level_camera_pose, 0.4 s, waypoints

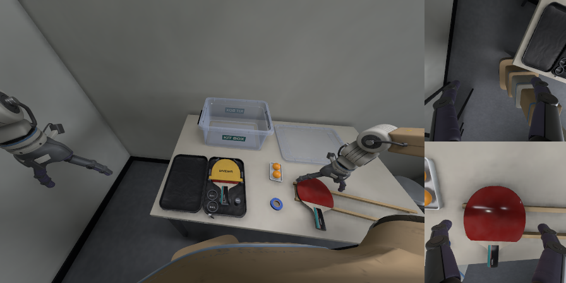R 479 605 280, 0 100 0, 96 0 -27, 126, tips 0 -86 139, 0 85 140. L -384 373 196, 0 100 0, 97 0 26, 126, tips 0 75 146, 0 -74 147. Base. Head -15 48. Camera 1456, 0 74 67, 100 0 0
R620651320500600500596500473126t500500500i500500500 L404593299500600500597500526126t500500500i500500500 B500500500 E500500

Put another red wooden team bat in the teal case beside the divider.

R620662320500600500596500473126 E504499
